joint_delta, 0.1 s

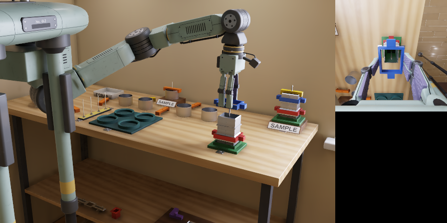R joints 37 115 86 65 68 104 -6, 406 -563 164, 0 1 -100, -99 17 0, 58. Torso joints 581. Base. Camera -727 -808 483, 88 36 -30, 38 -93 1

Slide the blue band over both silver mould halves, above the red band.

R490485505528508477488492 B500500500
